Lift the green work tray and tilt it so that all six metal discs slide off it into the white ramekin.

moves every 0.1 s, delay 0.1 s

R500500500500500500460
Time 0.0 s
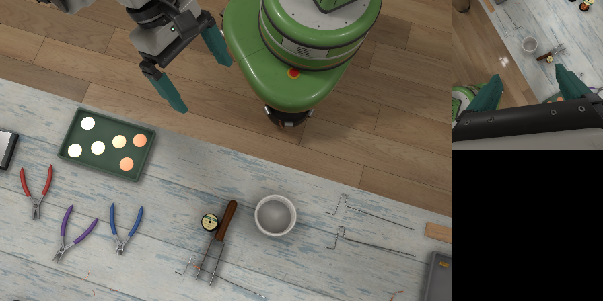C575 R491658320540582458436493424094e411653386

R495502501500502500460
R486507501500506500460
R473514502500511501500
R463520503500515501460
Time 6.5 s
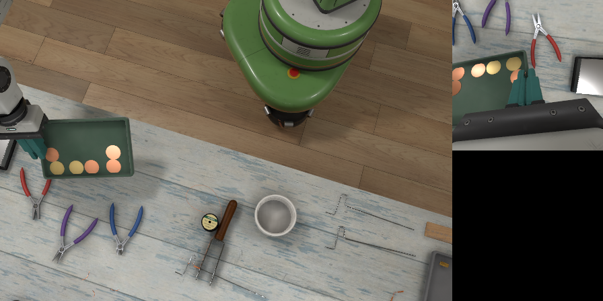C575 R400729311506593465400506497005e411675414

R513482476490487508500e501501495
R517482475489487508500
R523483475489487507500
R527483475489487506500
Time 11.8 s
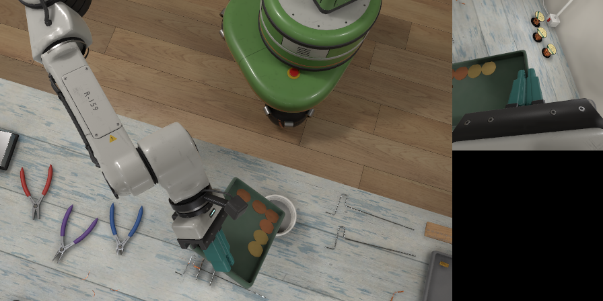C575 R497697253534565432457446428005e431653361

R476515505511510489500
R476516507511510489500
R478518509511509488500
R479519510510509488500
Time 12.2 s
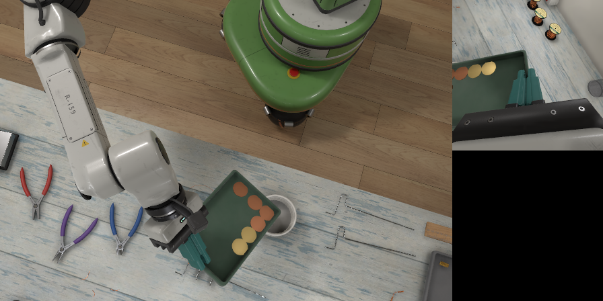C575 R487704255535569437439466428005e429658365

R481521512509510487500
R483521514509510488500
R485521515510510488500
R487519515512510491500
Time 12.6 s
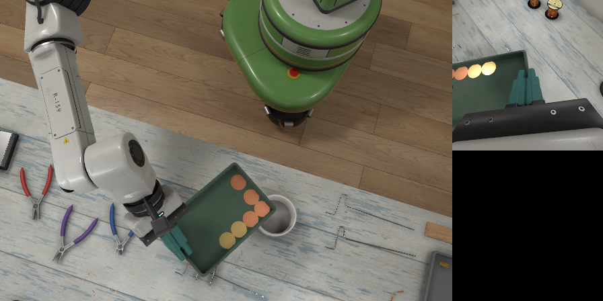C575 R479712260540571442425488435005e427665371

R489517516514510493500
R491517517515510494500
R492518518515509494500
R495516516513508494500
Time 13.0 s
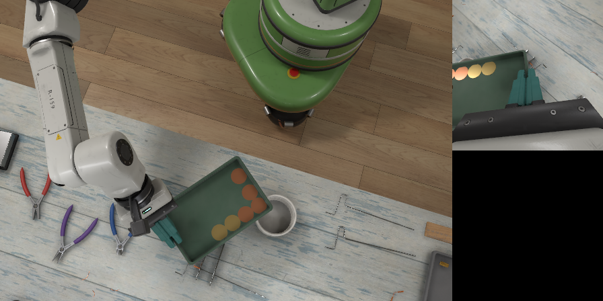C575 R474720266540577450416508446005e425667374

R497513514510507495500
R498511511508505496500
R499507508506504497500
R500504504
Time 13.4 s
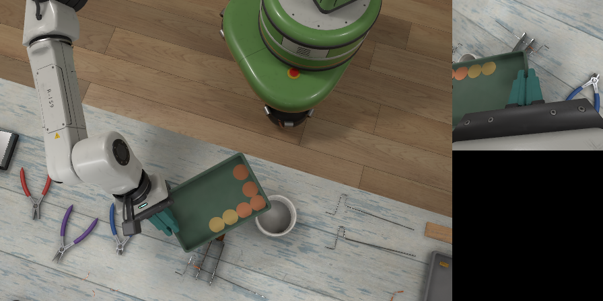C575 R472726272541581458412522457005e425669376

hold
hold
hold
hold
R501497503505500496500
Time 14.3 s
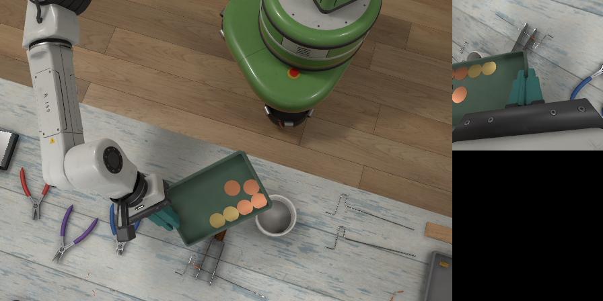C575 R473727275546583468413534464005e426668374

hold
hold
hold
R500494496498498503500
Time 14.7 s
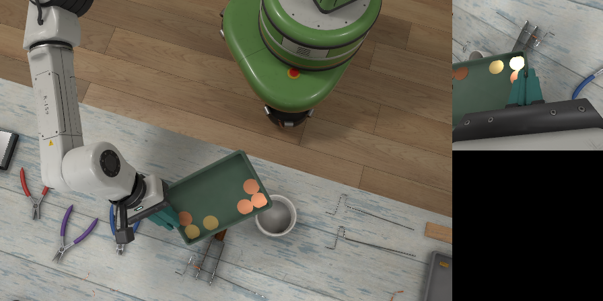C575 R473727275547583470414536464005e427668373

R499488492496496505500
R500481487493493508500
R502478484491491510500
R505475482490491511500
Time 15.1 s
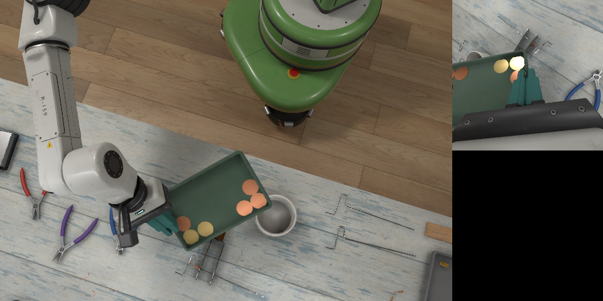C575 R473721271542584467414525456005e427664370

R506476482489491510500
R508477484489490510500
R509478485489490510500
R512478486488491510500
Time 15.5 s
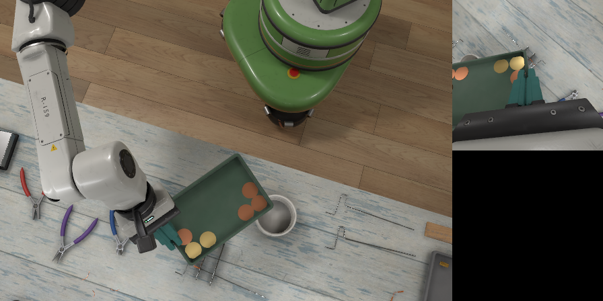C575 R475712264534585459419503442005e427657366

R513479487488491510500
R514480489488490509500
R515481490488490509500
R517483493489491508500
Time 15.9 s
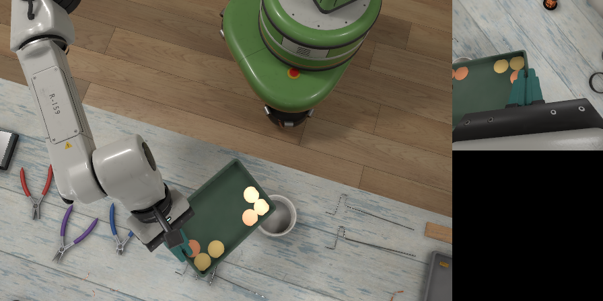C575 R481703258528581448429481432005e428651363

R518483494489491508500
R518484495489491508500
R518485497489491508500
R519486498489492508500
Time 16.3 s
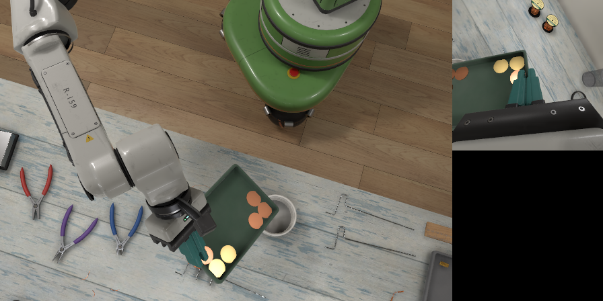C575 R488697255526575439442461428005e428647361

R520488498490492508500
R523492495496493511500
R526496491502494515500
R529498490505496516500
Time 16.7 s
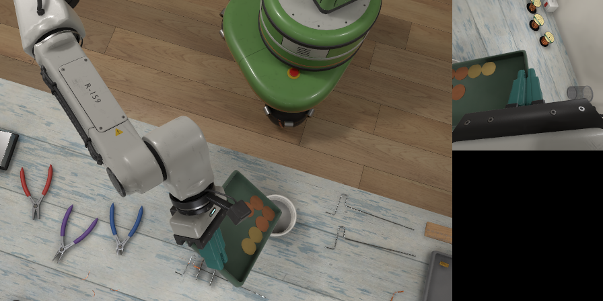C575 R497693254522572434457446427005e431642358

R528499491505496516500
R526499495500494513500
R524498498495492510500
R520496504491491505500
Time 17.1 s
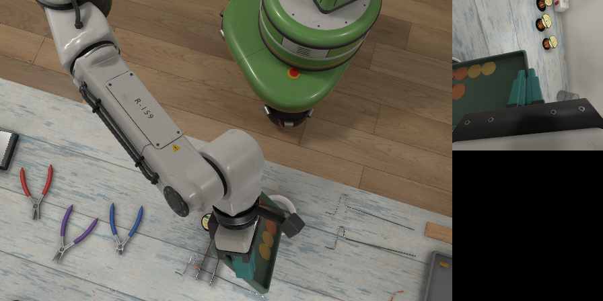C575 R508693250511577437475441423005e445634347

R518495508489489502500
R516494510487488500500
R515495511487488500500
R514496513487488500500
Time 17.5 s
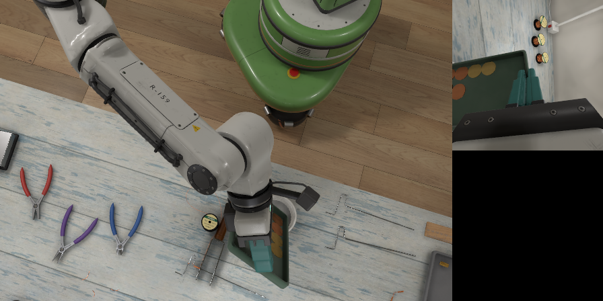C575 R516691253519565427489427432005e444634348

R512496514487487500500
R511496515487487499500
R510497516487488499500
R508497517487488499500
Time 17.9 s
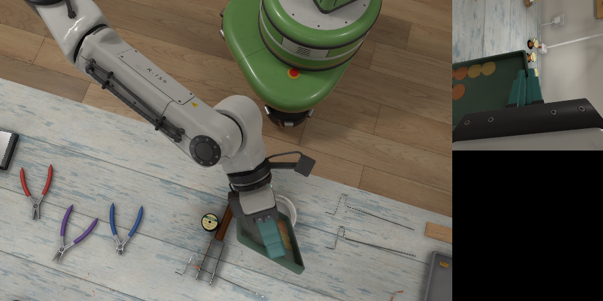C575 R521689259533550420500415447005e437638352

R506497517487488498500
R504497514489490498500
R503498511492493499500
R501498506
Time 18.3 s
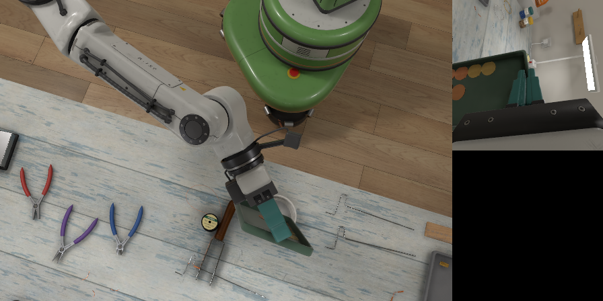C575 R523688265547535419505407463005e430648359

R500500502499499500500
R500500500
hold
hold
Re500510503
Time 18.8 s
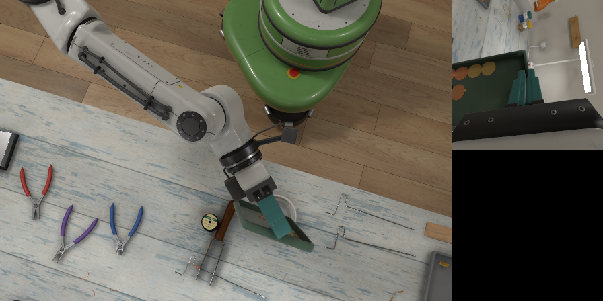C575 R523688266548534419506407465005e429649361

Re500521507
Re501528510
Re502529511
Re505531511
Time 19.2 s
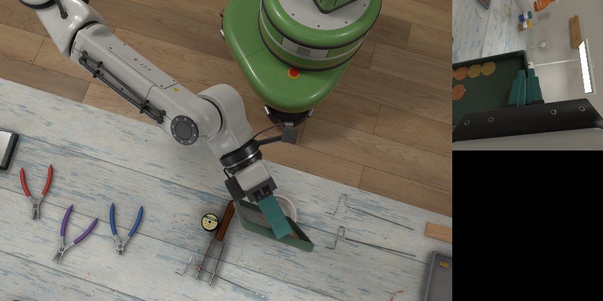C575 R523688266548534419506407464005e429656363

Re507531511
Re508531512
Re510532512
Re513533512
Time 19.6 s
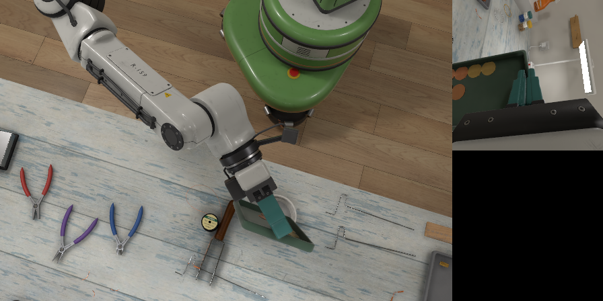C575 R524688266548534419506407464005e432669368

R501500499e514526508
R504500495503501502500e512509497
R507501490506502505500
R511502486509503508500
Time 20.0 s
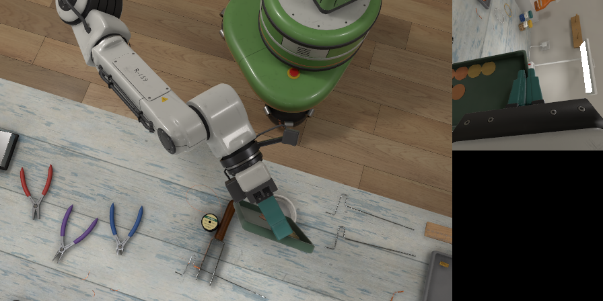C575 R524689265547536420507407463005e437678370

R513502483511503510500
R515503482512504511500
R515503482511504511500
R515505484510504511500
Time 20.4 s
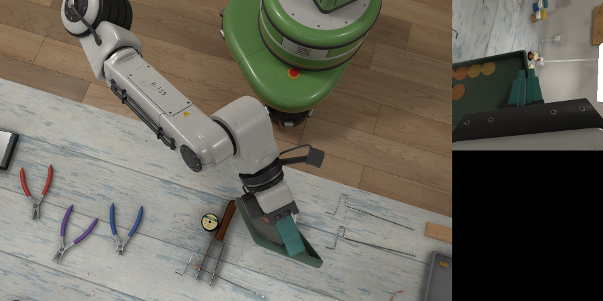C575 R529690258538553424517416449005e445668357

R515505485510504512500
R515506485510504513500
R515506486509503513500
R514508487508503513500
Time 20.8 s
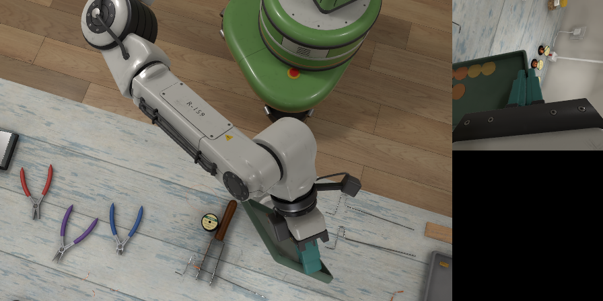C575 R535693252523570432527428436005e459657346

R510506492505503509500
R499499501499500499500
R488493509494498491500
R483490513492496487500
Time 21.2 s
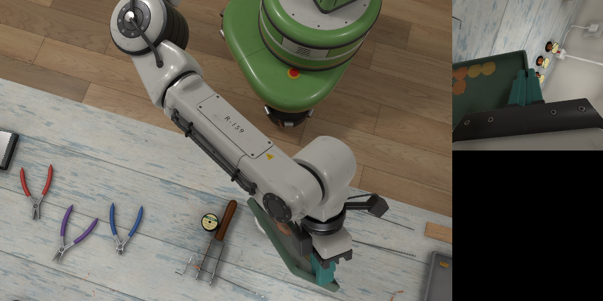C575 R539695248514576436533436431005e469652341

R486490515491496487500
R485492515491496488500
R485494516490496488500
R485495516489496488500
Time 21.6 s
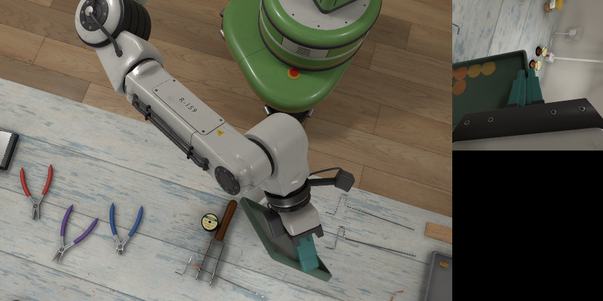C575 R533691254530563428523422442005e452661350

R485495517489496489500
R485495518489497490500
R486496517489497491500e482528533
R490498515491497492500
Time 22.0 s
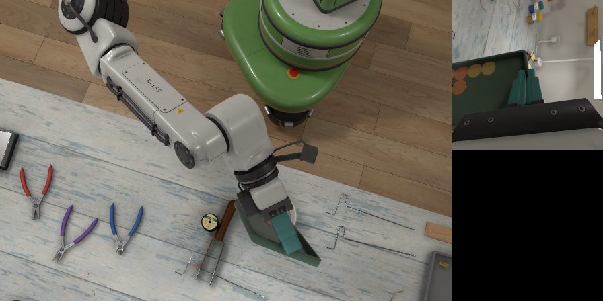C575 R526689261543545421512411456005e440673363

R494498510494498495500
R497498505
hold
hold
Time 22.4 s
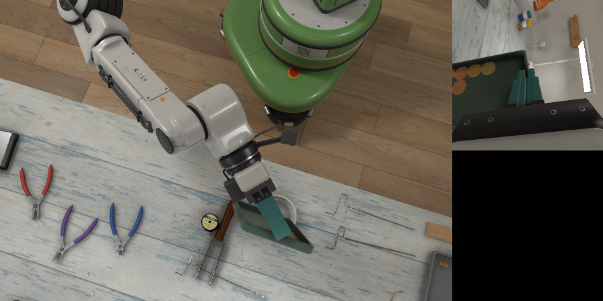C575 R523688266548533419506407465005e437679372

R500499509494499499500
R499498520488498499500
R499498526485498499500
R500499528484498499500e502531537
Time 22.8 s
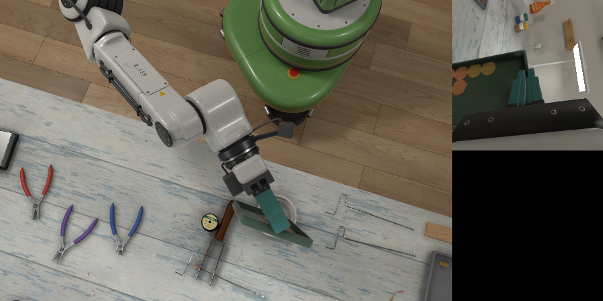C575 R523688270549526417506404473005e436684377

R500500530484498499500e506535543
R498501529483498498500e507530542
R494502512482498497500e501514524
R490504495481498497500
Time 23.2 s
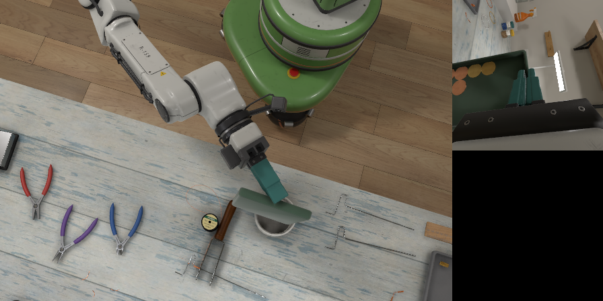C575 R523688282552505415505400497005e438697394

R495506504482499500500
R504506524483500502500e500507516
R508505528486500502500e501508517
R504505519489500502500e499503509
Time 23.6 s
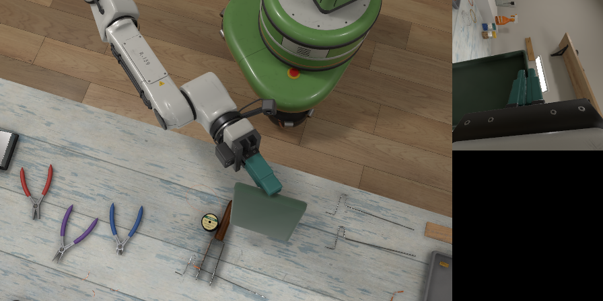C575 R521690286554483417504403523005e437699398

R503503510e498500503
R502501504498500501500e499499500
Re500499499
hold
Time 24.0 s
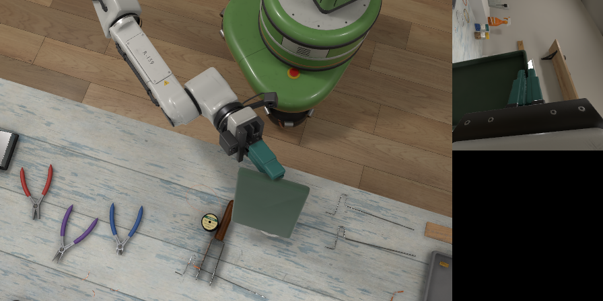C575 R523692291554476419506406532005e436699401

hold
R500495495503502499500
R500492491506505498500
R499489487509509496500
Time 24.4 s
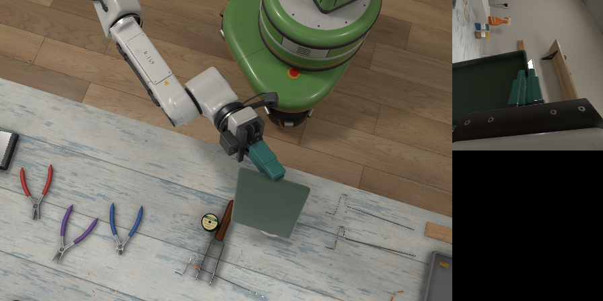C575 R523691290553477418506405531005e437700401

R497488485511511494500
R494488484513512494500
R489490486513512493500e573528515
R482495489513512492500e558517509
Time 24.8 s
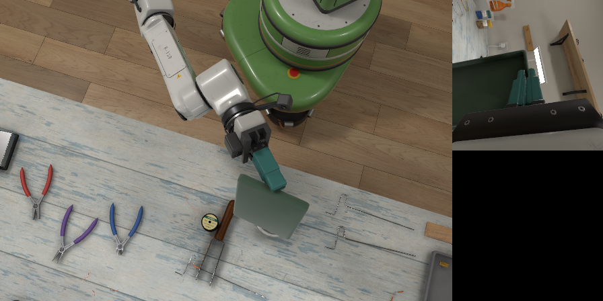C575 R522686284540487409502401515005e460714408

R475498490513512492500e538508503
R469500493513512492500
R464499496512513491500
R463500498510512491500
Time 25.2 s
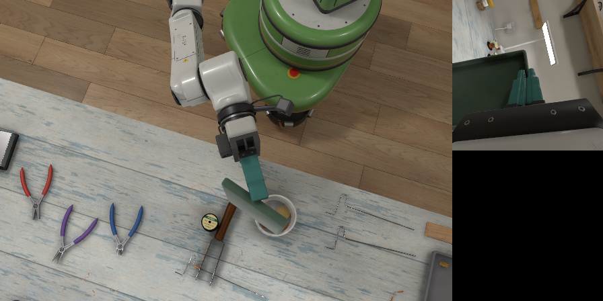C575 R512685280523502403492400496005e477718410

R464501499509510491500e502500498
R461503501509510491500e506501499
R455505504509511490500e508501501
R450506507509512489500e505501502
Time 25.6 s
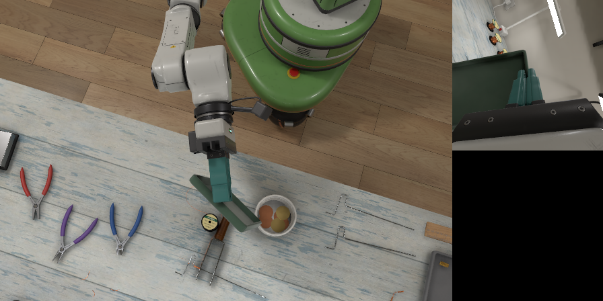C575 R496686279508514401477404485005e479719409

R447508509509512489500e499500501
R446509511508512489500e495500501
R445510512508511489500e494500501
R446511514507511488500e493499502
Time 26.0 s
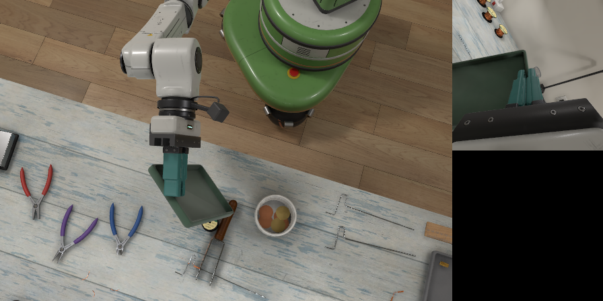C575 R474690283495526404459411478005e479719410

R448513515507511488500e493499502
R448514517506511489500
R450515518506510488500
R450516520505511488500
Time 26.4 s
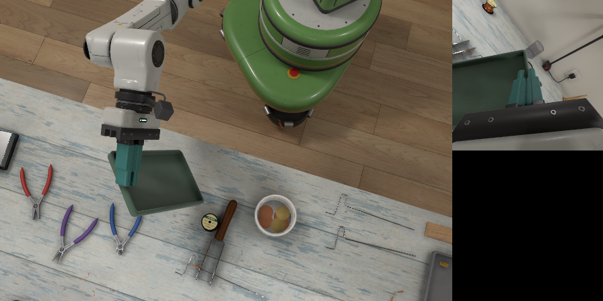C575 R452695289486537408441422478005e476719411

R452518520504511488500
R453521522504511487500
R455523523504511486500
R457525524504511487500
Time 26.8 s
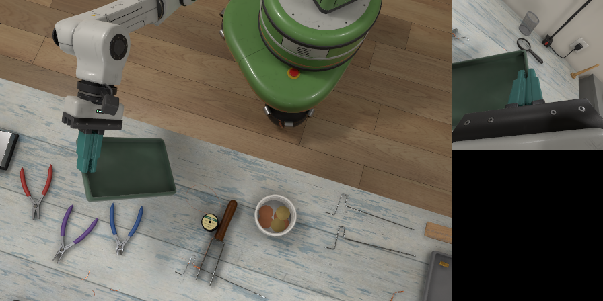C575 R431703298479547414425436483005e474719413

R459527525503511486500
R463529526502512485500
R468530526502512485500
R473531525501512486500
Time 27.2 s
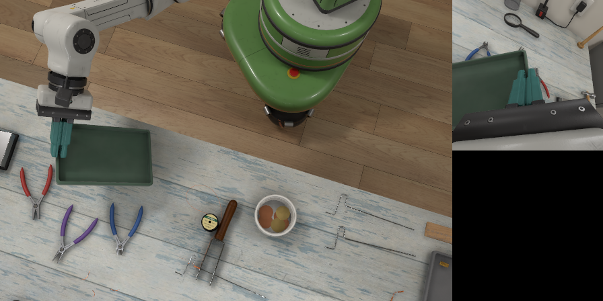C575 R414714308476555420412454494005e473719416

R478532525501512486500
R485532524500512485500
R492531522499512485500
R498531521499512485500
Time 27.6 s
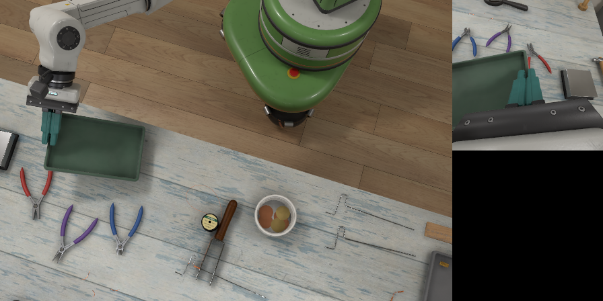C575 R405728319475561425404474510005e475720419

R503530520498512485500
R506527517498510487500
R506520512498508490500
R504514507498505494500
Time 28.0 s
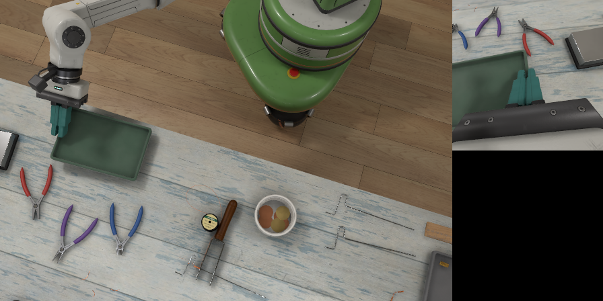C575 R405740327476564427404494527005e481721423

R502512504499502497500
R501509501
R500506500
hold
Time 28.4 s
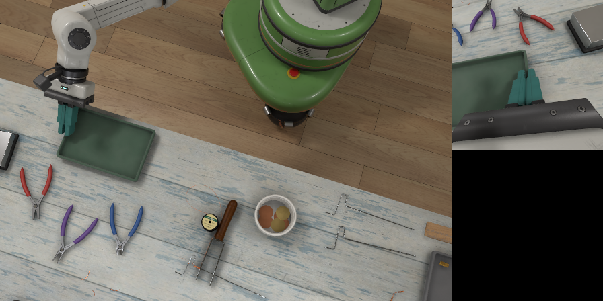C575 R406746329476564427405500531005e483721425

R500501500
hold
hold
R500500500500500501521
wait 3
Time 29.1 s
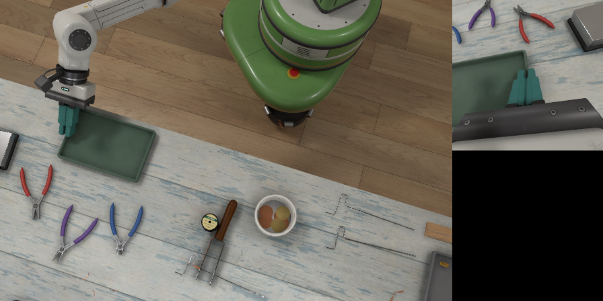C575 R406747329476564427405500531005e483721425

hold
hold
R500499500
hold
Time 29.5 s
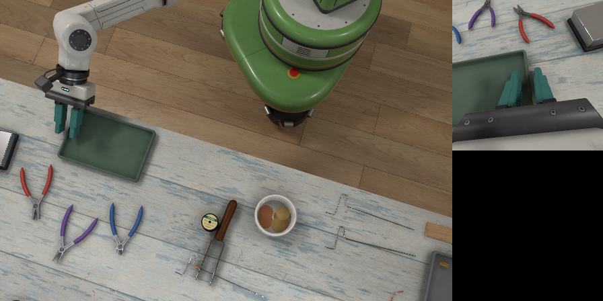C575 R406747329476564427405500531026e483721425

R500498500500500500513
R500491502
R501481504
R503470509
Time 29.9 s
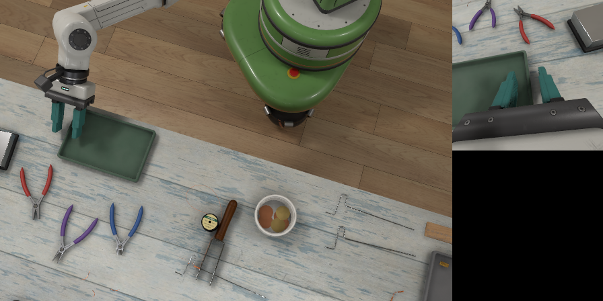C575 R406745329476564427405500531039e483721425

R505461514
R507456521
R508457524
R508465523
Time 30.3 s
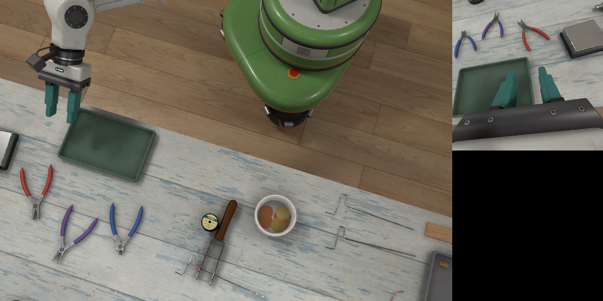C575 R408730335476564427405500531039e484721426

R506474519
R504485511
hold
hold
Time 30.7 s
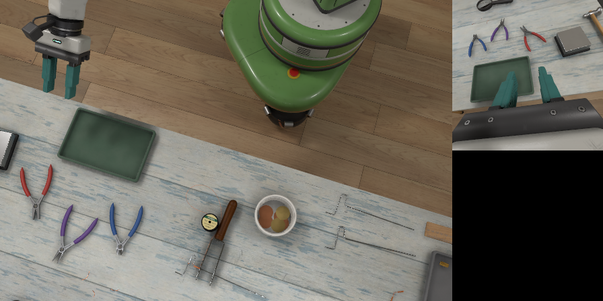C575 R411719343476564427405500531039e485721427

hold
hold
hold
hold
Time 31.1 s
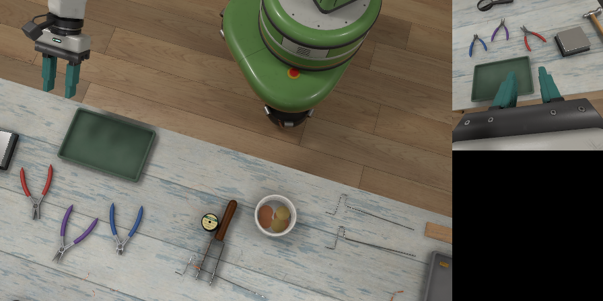C575 R411719343476564427405500531039e485721427

hold
hold
hold
hold
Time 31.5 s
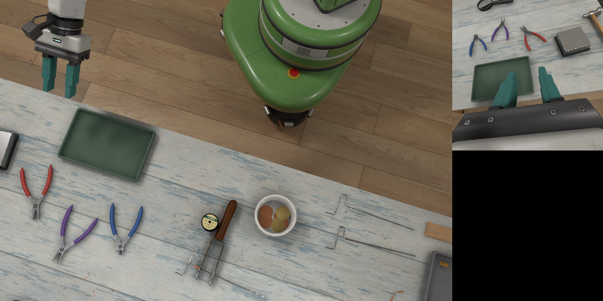C575 R411719343476564427405500531039e485721427

done
